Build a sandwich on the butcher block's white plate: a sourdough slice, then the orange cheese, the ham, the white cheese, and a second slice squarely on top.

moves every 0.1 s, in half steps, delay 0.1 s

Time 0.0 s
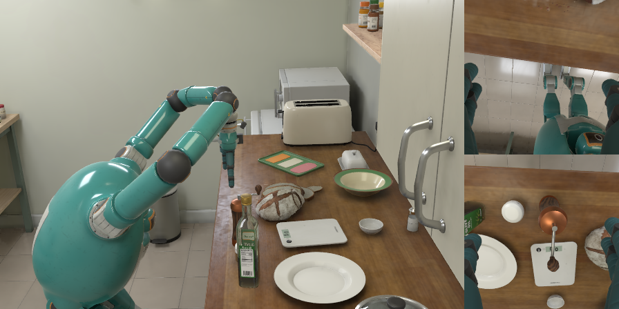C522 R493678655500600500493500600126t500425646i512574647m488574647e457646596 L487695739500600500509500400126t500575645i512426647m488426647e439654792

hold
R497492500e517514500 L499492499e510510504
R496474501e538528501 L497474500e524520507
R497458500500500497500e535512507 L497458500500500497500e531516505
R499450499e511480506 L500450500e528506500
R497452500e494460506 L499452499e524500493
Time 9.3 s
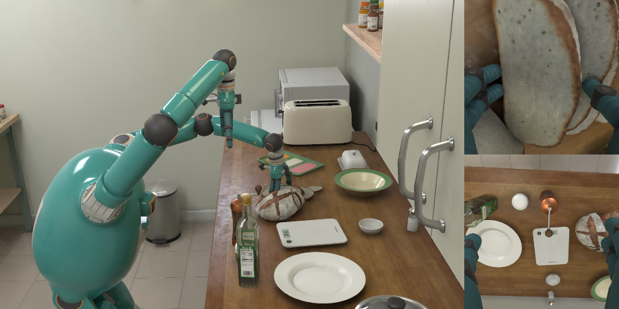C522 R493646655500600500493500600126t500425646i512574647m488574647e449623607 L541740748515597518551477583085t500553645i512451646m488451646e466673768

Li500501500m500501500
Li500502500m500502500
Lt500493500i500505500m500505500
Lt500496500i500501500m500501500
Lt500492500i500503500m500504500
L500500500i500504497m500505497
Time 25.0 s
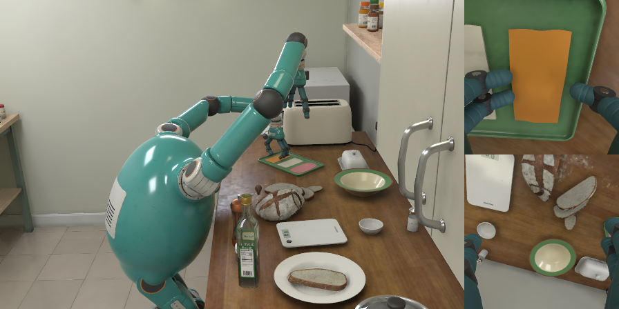C522 R553646720500600500463500593126t500425646i512574647m488574647e525623661 L541743854501600499435501576055t500537634i512464635m488465635e467675842

hold
L499506501t500501501
hold
Lt500498499i500505496m500504496
L501510499t500488497i500512496m500512496
L503512497i500512496
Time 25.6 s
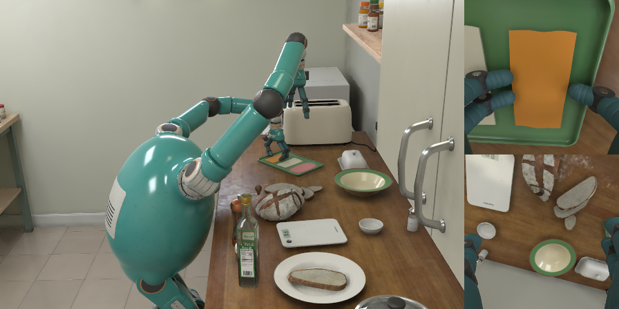C522 R553646720500600500463500593126t500425646i512574647m488574647e525623661 L541745854500600500435501576051t500535632i512467633m488467633e468676842

L504510496t500491498i500510499m500510499
L503506494i500512499m500513499
L503506494t500491500i500512500m500512500
L503506494t500488500i500512500m500511500
L503504497t500490500i500505500m500505500
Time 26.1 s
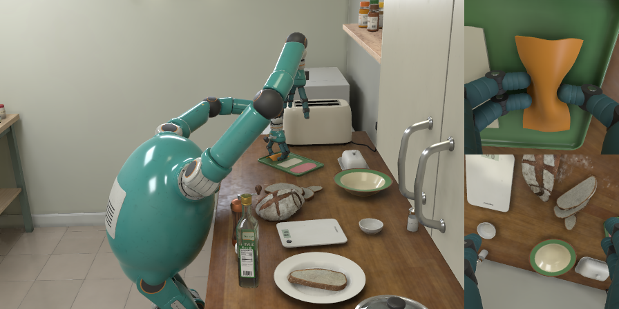C522 R553646720500600500463500593126t500425646i512574647m488574647e525623661 L542745853501600499435501576020t500521630i512484631m488485630e469676842

L503504497t500492500i500504500m500504500
L501504499t500503499i500502499
L500504497t500502498i500505499m500505499
Lt500499497i500507498m500506498
L500502500t500497498
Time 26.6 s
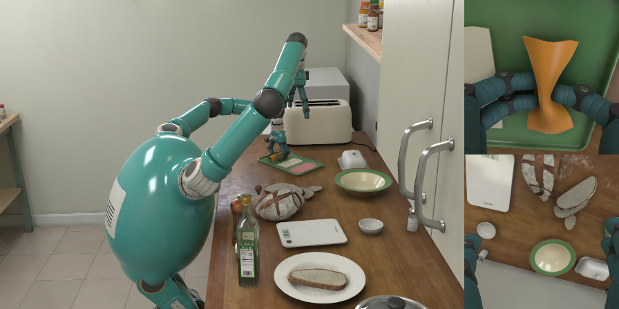C522 R553646720500600500463500593126t500425646i512574647m488574647e525623661 L543746852501600499435501576008t500516628i512490630m488491630e469676842

L499500501t500497499m500504499
L500500500499500499500t500497500i500503500m500503500
hold
L500500500t500498500
Lt500499500m500502500
Lt500499501i500501500m500502501
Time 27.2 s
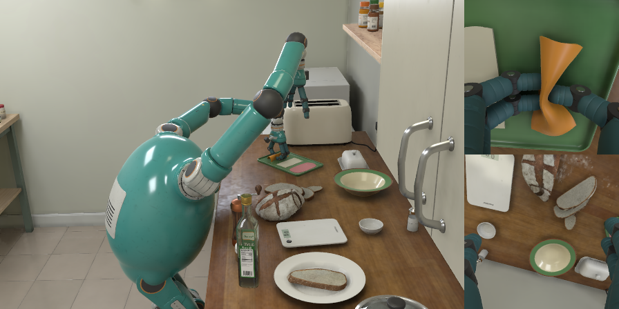C522 R553646720500600500463500593126t500425646i512574647m488574647e525623661 L543746852502600498435502576001t500513628i512495630m488495629e469676842

Lt500500501m500501501
hold
Li500501500
Lt500499500m500501500
L500500500i500502500m500502500
hold
Lt500498500
L500498500
L499486501i500502499
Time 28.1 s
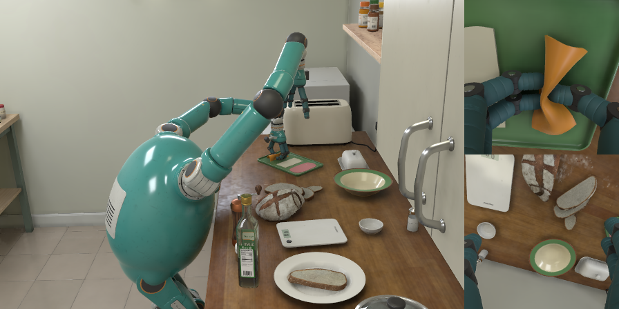C522 R553646720500600500463500593126t500425646i512574647m488574647e525623661 L543745852502600498435502576001t500513629i512496631m488496630e469676842

L499468501m500502499
L500446500t500498499m500503499
L501428499501500501500
L500420500
L500424500
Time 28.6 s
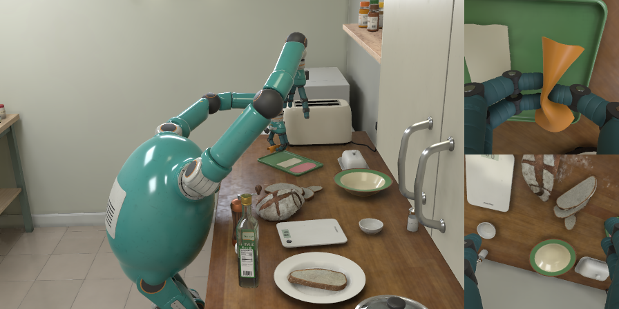C522 R553646720500600500463500593126t500425646i512574647m488574647e525623661 L542732852501600499435502576000t500513630i512496631m488496631e468672841

L500442500t500497499
L501462499e503478491
L500480500
hold
hold
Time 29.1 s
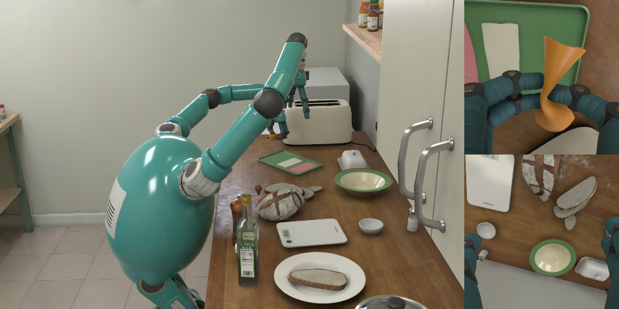C522 R553646720500600500463500593126t500425646i512574647m488574647e525624661 L542721852501600499435501576000t500513630i512496631m488496631e469666839

hold
hold
hold
L501502499
hold
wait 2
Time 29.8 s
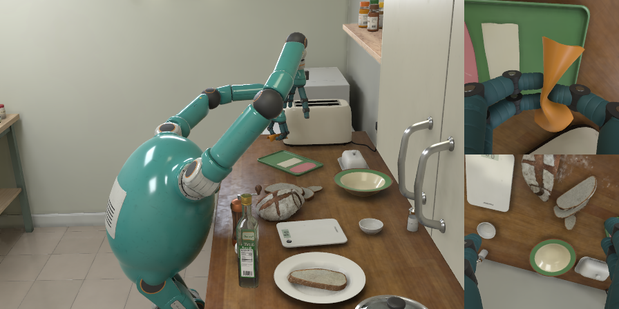C522 R553646720500600500463500593126t500425646i512574647m488574647e525623661 L543721852501600499435501576000t500513630i512496631m488496631e469666839

L493492504500494500500
L483484509500486500500
L470474516501478499500
L462466519501472499500
L459462519500470500500
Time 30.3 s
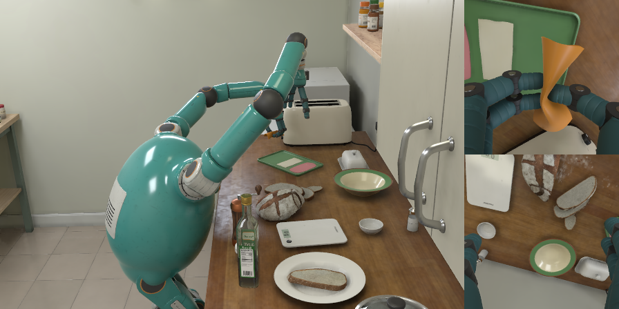C522 R553646720500600500463500593126t500425646i512574647m488574647e525623661 L538717854502600500426501567000t500513630i512496631m488496631e465664841

L462466519500470500500
L472474514501478501500i500503499
L482484510501486501500
L490492504500492500500
hold
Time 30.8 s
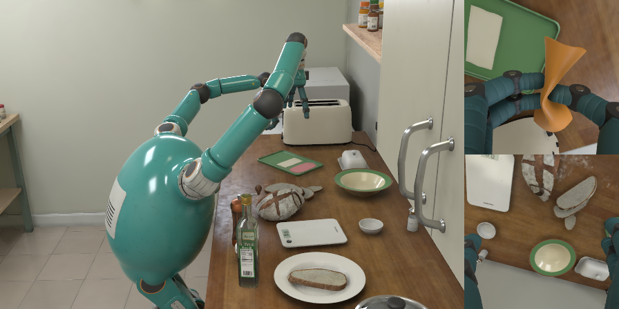C522 R553646720500600500463500593126t500425646i512574647m488574647e525623661 L530710858501600501414501551000t500513630i512496631m488496631e457660843

hold
hold
hold
hold
B499498496
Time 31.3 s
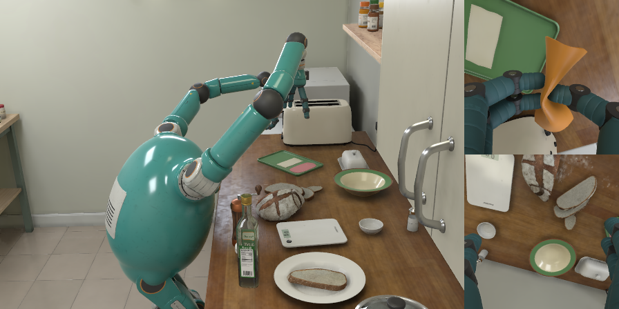C522 R553646720500600500463500593126t500425646i512574647m488574647e525623661 L530710858502600501414501550000t500513630i512496631m488496631e457660843

B498494488
B496490479
B494487472
B492483464
B491480456
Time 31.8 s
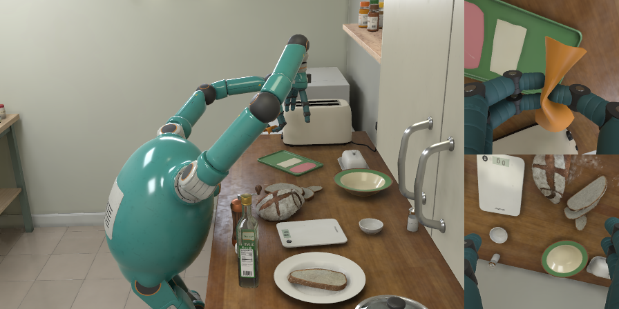C522 R553646707500600500470500595126t500425646i512574647m488574647e522623652 L540710846502600501417501556000t500513630i512496631m488496631e464660838

B489477449
B487474443
B486471438
L499498499 B485469432
B484467427
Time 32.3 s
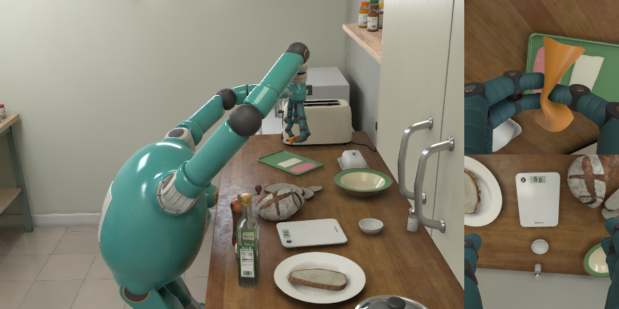C522 R548646667500600500490500600126t500425646i512574647m488574647e507624622 L564710806502600500431501572000t500513630i512496631m488496631e487660815

B483466424
B482465421
B481464419
B481463417
B481462417
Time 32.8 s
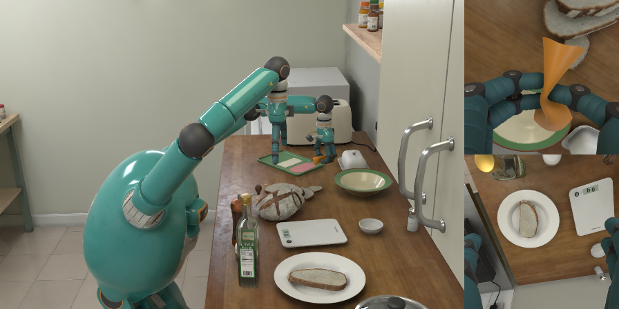C522 R526646615500600501520499598126t500425646i512574647m488574647e475624584 L583710743502600500455501589000t500513630i512496631m488496631e511660775

B481463418
B481464419
B482465421
B483466424
B484467428
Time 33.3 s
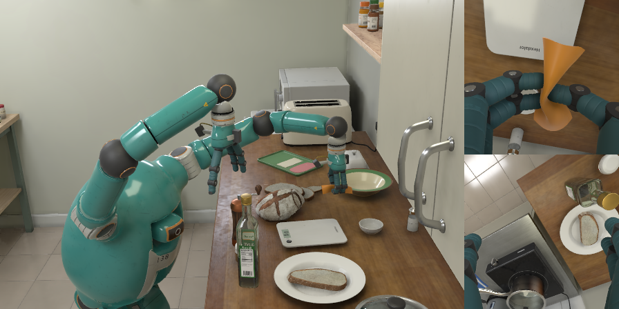C522 R489646570500600501549499587126t500425646i512574647m488574647e430624556 L582710675501600499484501599000t500513630i512496631m488496631e523660727

B485469433
B486472438
B488475444
B489477450
B491480457
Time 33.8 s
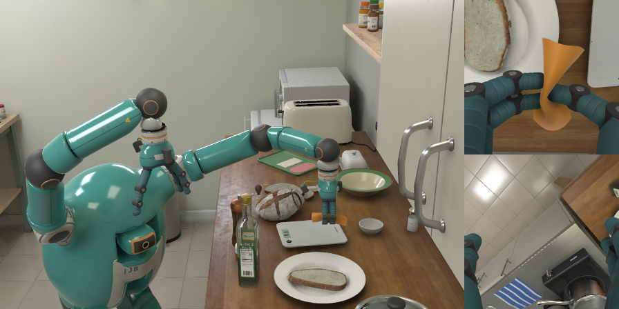C522 R452646544501600500568499573126t500425646i512574647m488574647e390624544 L566709624501600499508501600000t500513630i512496631m488496631e522660687

B493484465
B494488473
B496491481
B498495489
hold
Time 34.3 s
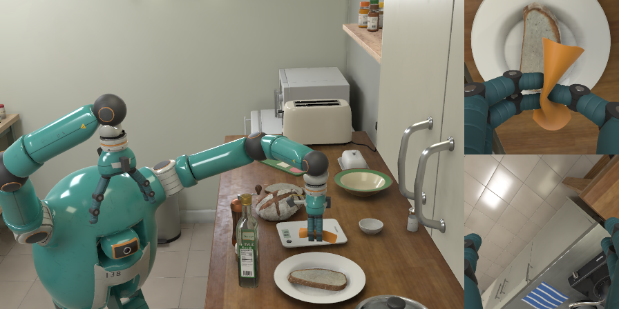C522 R433646535501600500575499566126t500425646i512574647m488574647e368624542 L555710602501600499519501598000t500513630i512496631m488496631e517660667

hold
hold
hold
hold
hold
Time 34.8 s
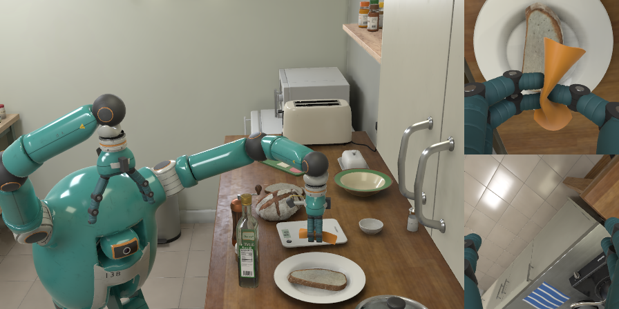C522 R433646535500600500576500565126t500425646i512574647m488574647e368623542 L555710602501600499519501598000t500513630i512496631m488496631e517660666

hold
L503516500
L503536500
L504558499
L506574497500498503500
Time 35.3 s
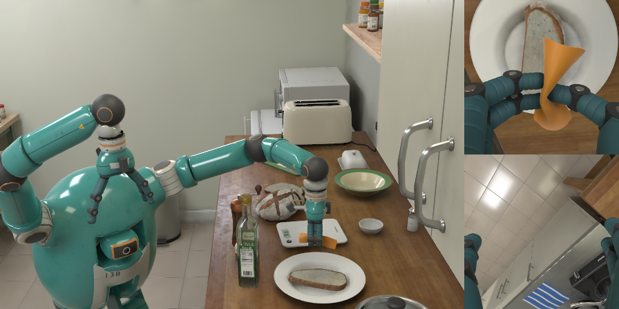C522 R432646535500600500576500565126t500425646i512574647m488574647e368623542 L556715602501600499519501598000t500513630i512496631m488496631e518662667

L508584497
L508584497
L504572499
L501556499
L500538500500498500500
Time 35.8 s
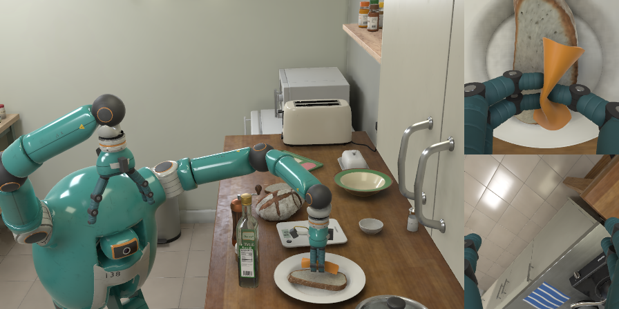C522 R433646535500600500576500565126t500425646i512574647m488574647e368624542 L557736601500600499518501598000t500513630i512496631m488496631e520670666

L500526500
L500514500500500500500
hold
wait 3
L501500501
hold
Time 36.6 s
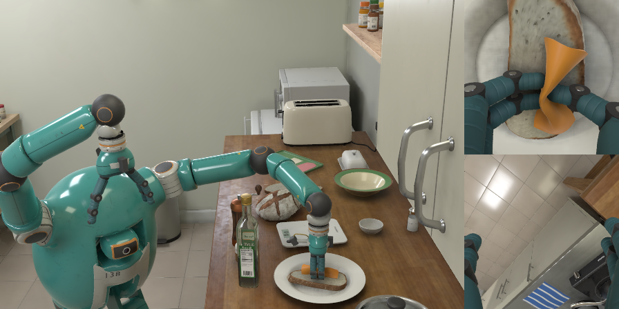C522 R432646535500600500576500565126t500425646i512574647m488574647e368623542 L557740601500600499518501598000t500513630i512496631m488497631e520672666

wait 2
Lt500499499i500500499m500500499
Lt500508501i500489501m500488501
Lt500516500i500477500m500477500
Lt500519500i500480500m500479500
Li500482499m500482499
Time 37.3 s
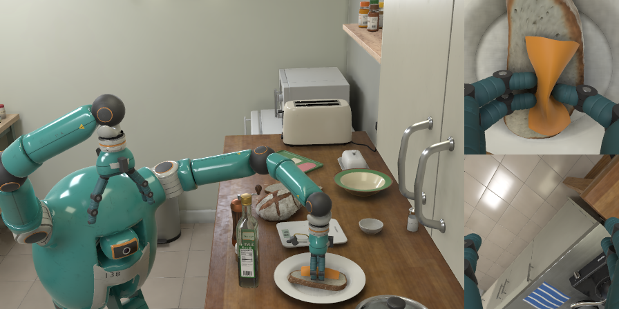C522 R432646535500600500576500565126t500425646i512574647m488574647e368623542 L557740601500600499518501598022t500522630i512483631m488483631e520672666

Li500489500m500489500
Li500493500m500493500
hold
hold
hold
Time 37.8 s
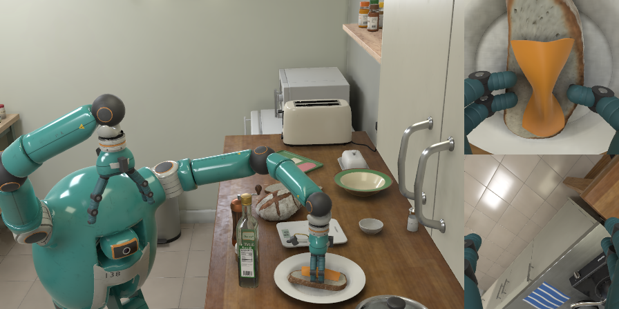C522 R432646535500600500576500565126t500425646i512574647m488574647e368623542 L557740601500600499518501598047t500533629i512469631m488469631e520672666

hold
hold
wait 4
L500484500t500502502i500497502m500497502
L500466500
L500444500m500498502
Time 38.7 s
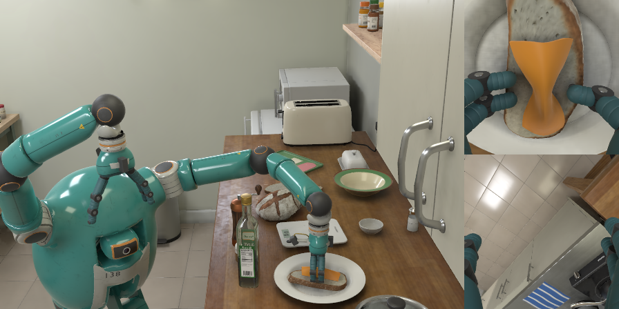C522 R433646535500600500576500565126t500425646i512574647m488574647e368624542 L557739601500600499518501598048t500533630i512468631m488468631e520672666

L501430501t500501501i500499501
L501418501
L500414500e493464490
L500416500
L500426500
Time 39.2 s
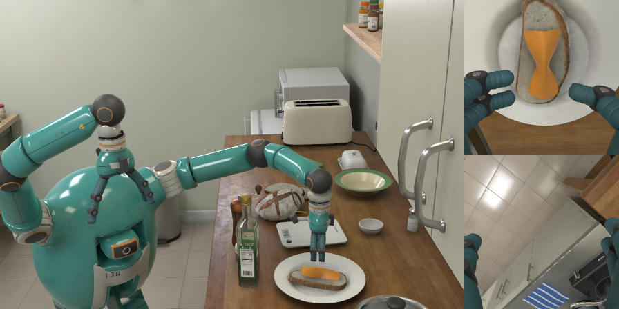C522 R433646535500600500576500565126t500425646i512574647m488574647e367623542 L558720601500600499518501598052t500535632i512466633m488466633e519665665

L500450500
L500466500
L500482500
hold
hold
